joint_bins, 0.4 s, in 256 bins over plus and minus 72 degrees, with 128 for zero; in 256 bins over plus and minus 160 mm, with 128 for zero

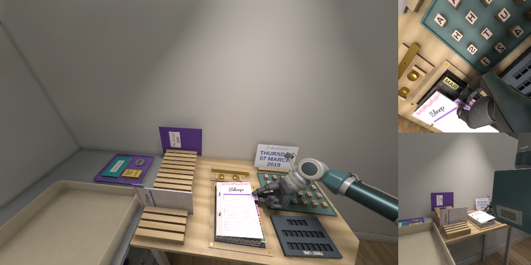R joints 60 77 -72 103 112 -69 112, 454 -233 71, 4 93 -36, -7 -35 -93, 7, tips 15 36 124, 24 58 125, 8 58 125, -10 42 57, -22 41 52. Torso joints 619. Base. Camera 141 -5 581, 84 0 -55, 0 -100 0

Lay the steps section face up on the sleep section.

127 129 128 128 129 129 128 37 128 128 128 128 128 129 128 128 129 128 127 132 128 127 131 128 128 128 128
